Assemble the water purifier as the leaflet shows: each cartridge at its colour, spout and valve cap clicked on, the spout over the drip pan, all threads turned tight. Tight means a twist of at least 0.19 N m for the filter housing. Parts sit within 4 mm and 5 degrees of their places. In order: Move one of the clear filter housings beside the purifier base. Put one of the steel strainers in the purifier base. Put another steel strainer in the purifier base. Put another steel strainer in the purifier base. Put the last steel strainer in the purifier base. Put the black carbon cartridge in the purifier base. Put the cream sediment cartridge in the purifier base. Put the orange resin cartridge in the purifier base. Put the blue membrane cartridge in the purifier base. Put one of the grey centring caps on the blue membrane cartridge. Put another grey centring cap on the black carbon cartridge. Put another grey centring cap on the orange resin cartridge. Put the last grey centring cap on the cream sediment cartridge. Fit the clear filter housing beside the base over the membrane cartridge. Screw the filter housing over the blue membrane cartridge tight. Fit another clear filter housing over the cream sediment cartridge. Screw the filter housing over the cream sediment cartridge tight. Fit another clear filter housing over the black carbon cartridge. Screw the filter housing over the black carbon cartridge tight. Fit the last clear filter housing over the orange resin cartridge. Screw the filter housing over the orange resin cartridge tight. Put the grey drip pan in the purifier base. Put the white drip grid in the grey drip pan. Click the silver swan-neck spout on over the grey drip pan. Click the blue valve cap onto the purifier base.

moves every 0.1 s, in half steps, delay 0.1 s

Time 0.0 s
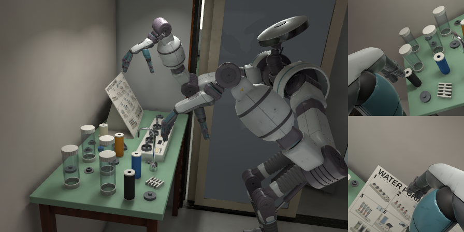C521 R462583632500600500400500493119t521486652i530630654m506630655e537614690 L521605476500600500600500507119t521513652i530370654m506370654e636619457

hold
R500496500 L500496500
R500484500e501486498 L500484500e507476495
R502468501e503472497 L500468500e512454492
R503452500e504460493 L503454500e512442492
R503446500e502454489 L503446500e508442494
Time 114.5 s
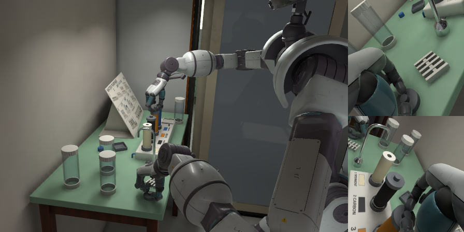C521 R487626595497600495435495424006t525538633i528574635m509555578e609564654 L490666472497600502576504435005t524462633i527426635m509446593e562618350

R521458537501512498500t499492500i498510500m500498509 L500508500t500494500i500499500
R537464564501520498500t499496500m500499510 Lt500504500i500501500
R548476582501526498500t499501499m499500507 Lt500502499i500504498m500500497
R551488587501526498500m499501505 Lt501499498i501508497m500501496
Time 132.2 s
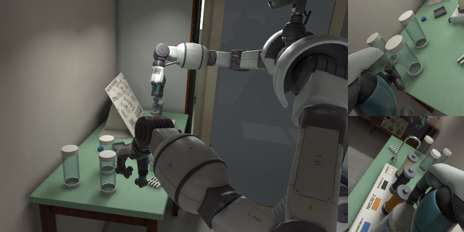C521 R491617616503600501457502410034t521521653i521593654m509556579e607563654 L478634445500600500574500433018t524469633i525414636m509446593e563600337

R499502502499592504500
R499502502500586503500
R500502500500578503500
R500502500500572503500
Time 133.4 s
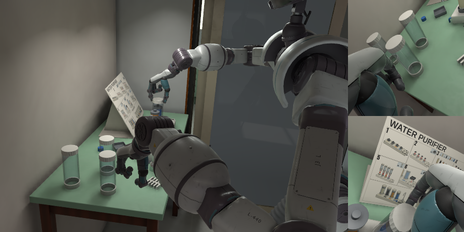C521 R491617617500600498417501555033t521521653i521594654m509556579e617560655 L478635445500600500574500433018t524469633i525414636m509446593e563600337

R500502500503610497500
R500502500503612497500
R500502500503588497500
R501500498504546495500
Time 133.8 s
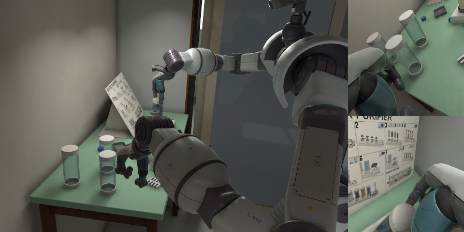C521 R491617617497600498475501597034t520521653i522593654m509556579e598573650 L478635445500600499574500433018t524469633i525414636m509446593e563600337

R501500498
R501500498501502496500
hold
R500502500498502499500t502516498i502485498
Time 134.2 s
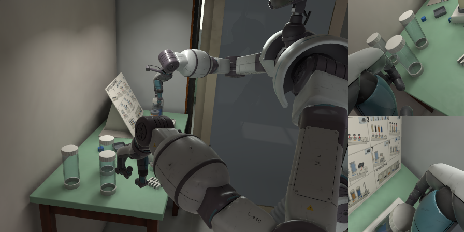C521 R491617617499600499481500598034t520521653i521593654m509556579e595574649 L478635446500600500574500433018t524469633i525414636m509446593e563600337

R500502500500504500500t499500500i500499500 L500500500
R501502498500504500500t500499500i500501500
R501502498500498500500
R500502500498472499500t500499500i500500499
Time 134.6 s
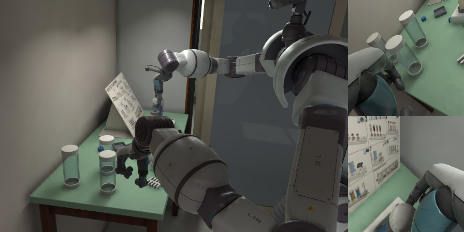C521 R491617617499600499482501598037t520519653i521596655m509556579e594574649 L478635445500600500574500433018t524469633i525414636m509446593e563600337

R500502500498432499500t500499500i500499500e565454526
R502500501500404500500t500496500i500502500
R504496501499392502500i500503501
R503496500497394503500
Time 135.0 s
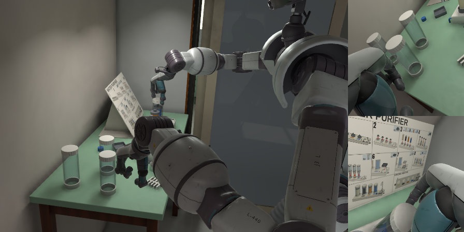C521 R491617616502600500431501572040t520516653i521598655m509556579e610565654 L478634446500600500574500433018t524469633i525414636m509446593e563600337

R500498500497400503500t501500500i500501500m500499506
R499498502497408503500t501501500m500500507
R499498502496416505500t501502500m500500507
R497498503495424503500m500500507
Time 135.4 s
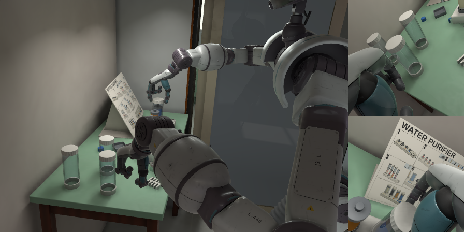C521 R491617616502600501401502514041t521516653i521599655m509556585e623556656 L478635445500600500574500433018t524469633i525414636m509446593e563600337

R499498502496426502500m500499506
R499498502497428500500m500499506
R499500502497430500500
R499500502497430500500e477510499
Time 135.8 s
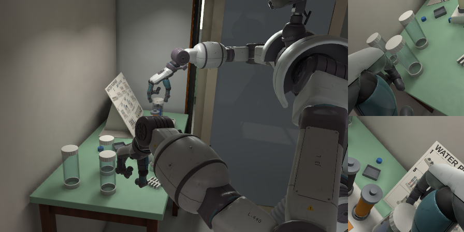C521 R491617616502600501407502464039t521517653i521599655m509555592e623556656 L478635446500600500574500433018t524469633i525414636m509446593e563600337

R500500500497426500500
R497498500497422500500
R498500499498414499500
R497500500498404499500
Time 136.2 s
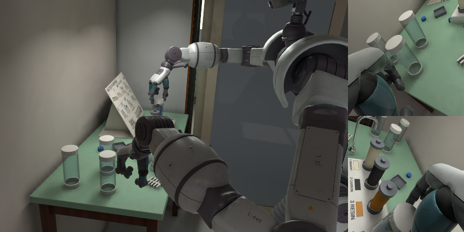C521 R491617616501600501440501420039t521517653i521599655m509555593e614561655 L478635446500600500574500433018t524469633i525414636m509446593e563600337

R498498499500394497500e395544477
R498500499500390497500
R498498499501390498500
R498500499503390497500
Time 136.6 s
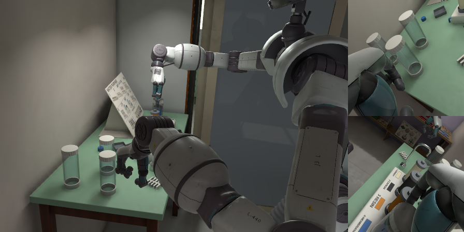C521 R491618616499600500511500401039t521517653i521599655m509555593e593569650 L478635446500600499574500433018t524469633i525414636m509446593e563600337

R498498499503406497500e407510466
R498496499501446496500
hold
hold
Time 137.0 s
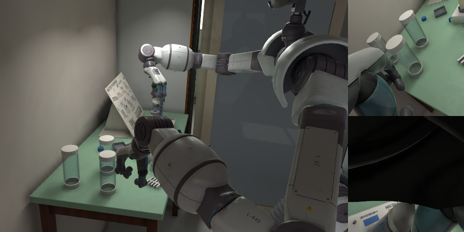C521 R491617616500600500552500415039t521517653i521599655m509555593e582571645 L478635445500600500574500433018t524469633i525414636m509446593e563600337

hold
R500500500501502498500t500503500i500497500
R498502499501506498500t500505500i500495500
R500500500503514500500i500495500
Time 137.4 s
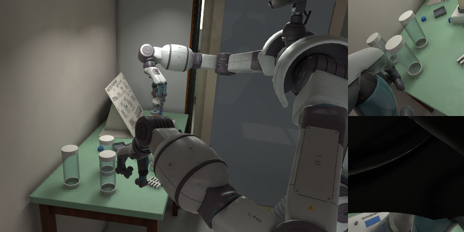C521 R491617616501600501550500414036t521519653i521596655m509555593e581571645 L478635446500600500574500433018t524469633i525414636m509446593e563600337

R500500500503526500500t500499500i500499500
R502500501500556500500t500510499i501490499m500500499
R502500501499586502500t502521497i503479497m500499496
R503498503499602502500t503531494i504472494e602474536
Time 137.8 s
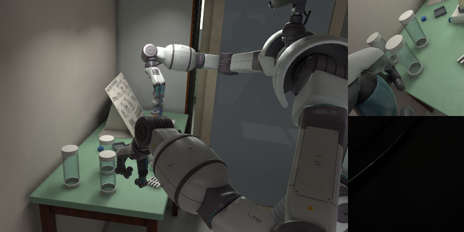C521 R491617616502600502516502401033t520520653i521594655m509554591e590570648 L478635445500600500574500433018t524469633i525414636m509446593e563600337

R503498503499606502500t504529494m500500496
R502498501497606503500t504531494i504470493m500500496
R502498501499604504500t505530494m500500496
R502498501499596504500m500500496
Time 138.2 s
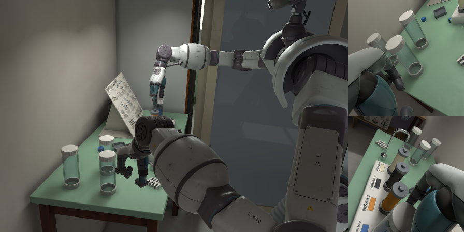C521 R491617617504600501444503417032t519521653i521593655m509554586e610563654 L478634446500600500574500433018t524469633i525414636m509446593e563600337

R503498500499586504500m500500496
R503498500499578504500
R503498500500574503500m500500496
R501498498500570503500
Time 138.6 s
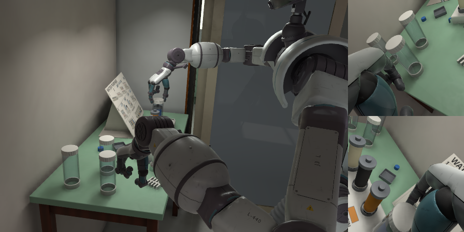C521 R491618617503600499408502461032t520521653i521593655m509554582e622556656 L478635446500600500574500433018t524469633i525414636m509446593e563600337

R501498498500570503500
R501498498502572501500m500502498
R501498498502572501500
R501500498502576501500
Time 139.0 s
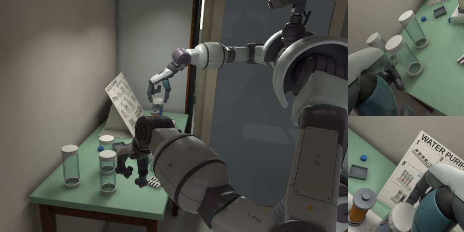C521 R491618617502600498401502510033t520521653i521593655m509556579e624555656 L478635446500600500574500433018t524469633i525414636m509446593e563600337

R501500498502584501500
R501500498503590500500
R498500499503598500500e423552488
R498500499503604500500
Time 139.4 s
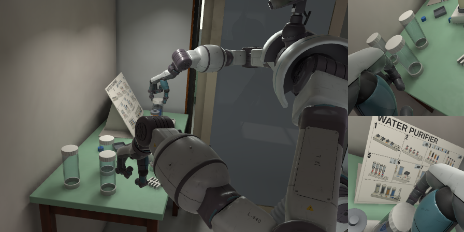C521 R491618617500600497426502567033t520521653i521593655m509556578e614563655 L478635446500600500574500433018t524469633i525414636m509446593e563601337

R498498499503606500500
R498498499503596497500t505531493
R498498499504560495500
hold
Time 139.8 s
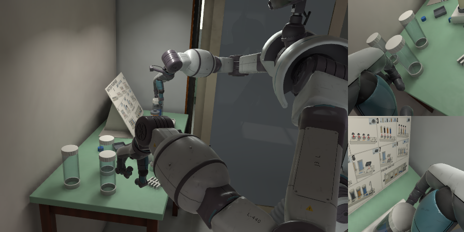C521 R491618617498600498479502598033t519521653i521593655m509556578e597574649 L478635446500600499574500433018t524469633i525414636m509446593e563601337

hold
Rt505529494i504472493
R497498500500504500500t502514498i502486498
R497498500500506500500t499500500i500499500
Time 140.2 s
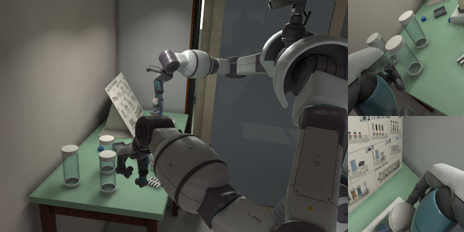C521 R491618617499600498481501598033t520521653i521593655m509556578e596575649 L478634446500600500574500433018t524469633i525414636m509446593e563601337

R498498499502502501500t500499500i500501500
R498498499503488500500
R500500500500452500500t501500500i500501500e549466519
R499500502500416500500t500499500
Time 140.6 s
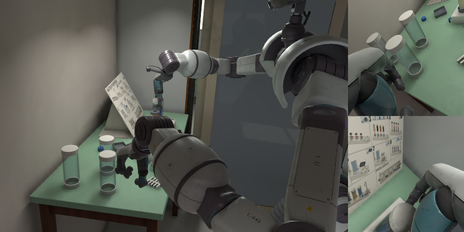C521 R491618616499600499469501595037t520519653i521596655m509556578e598573650 L478635445500600500574500433018t524469633i525414636m509446593e563600337

R503498503500396500500t500496500i500503500
R504500501499392502500t499496500i500503500
R503498500496396502500
R500498500496404502500t501500500m500499506
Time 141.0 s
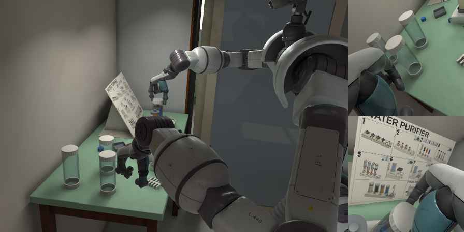C521 R491618617502600500413502550042t519515653i521599655m509556578e617561655 L478634446500600500574500433018t524469633i525414636m509446593e563600337

R499500502497412503500t501502500m500498509
R499500502496420505500m500499510
R500498503496426502500t501502500m500500507
R500498503496428502500m500500505
